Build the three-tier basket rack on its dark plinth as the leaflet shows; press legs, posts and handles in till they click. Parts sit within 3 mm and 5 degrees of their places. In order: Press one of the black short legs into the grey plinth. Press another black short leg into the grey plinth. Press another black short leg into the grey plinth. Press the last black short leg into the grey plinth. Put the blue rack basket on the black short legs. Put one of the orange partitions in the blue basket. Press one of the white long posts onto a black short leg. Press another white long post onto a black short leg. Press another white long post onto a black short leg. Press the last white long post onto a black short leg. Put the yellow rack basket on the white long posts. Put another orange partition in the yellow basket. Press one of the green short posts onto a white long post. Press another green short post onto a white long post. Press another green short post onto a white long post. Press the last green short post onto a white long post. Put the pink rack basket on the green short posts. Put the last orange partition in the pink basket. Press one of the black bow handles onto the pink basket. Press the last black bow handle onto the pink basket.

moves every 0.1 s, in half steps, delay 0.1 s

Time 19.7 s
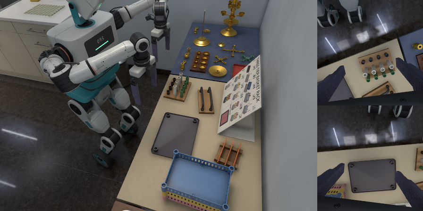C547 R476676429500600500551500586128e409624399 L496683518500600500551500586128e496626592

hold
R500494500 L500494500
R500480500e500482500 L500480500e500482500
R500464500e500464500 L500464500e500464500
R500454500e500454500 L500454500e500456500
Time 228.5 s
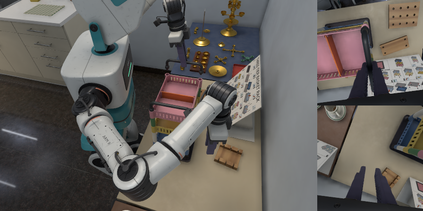C547 R536672351500600500503500600024e480621303 L522651447519598495530499595011e495593524

hold
L500504500
L500520500
L500534500
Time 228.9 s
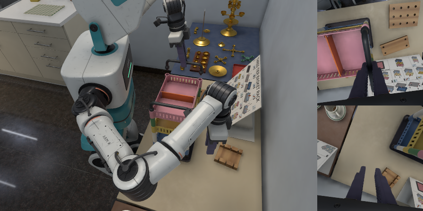C547 R536672350500600500503500600024e480621303 L522651447519598494530499595011e495593524

L500534500498498500500
L500528500
L500524502
L498524500
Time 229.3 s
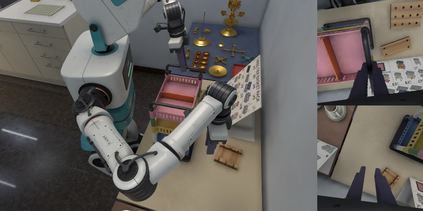C547 R536672351500600500503500600024e480621303 L522658447519598494530500596011e496596525

L498524500e500502502
L498524502
L498526502
hold
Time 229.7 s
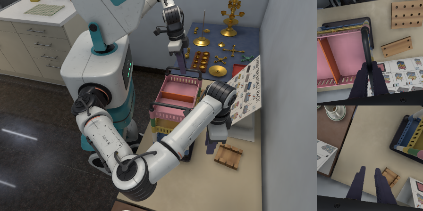C547 R535671350500600500503500600024e480621303 L522661447521598493530500596011e496596526

hold
hold
L498514500
L500504500502502502522
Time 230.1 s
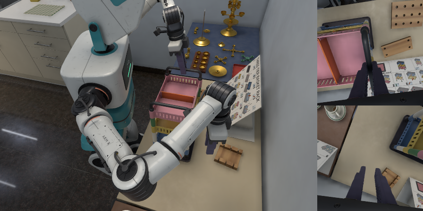C547 R535672350500600500503500600024e480621303 L522661447521598493530500596011e496596526

hold
L500502498
hold
hold
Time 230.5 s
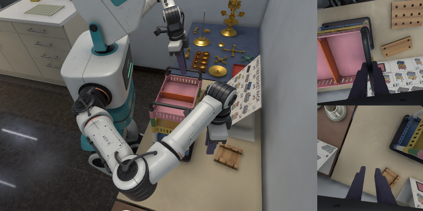C547 R536672351500600500503500600024e480621303 L522661447520598493530500595024e496596526

hold
L498496502
L500482502
L500464500
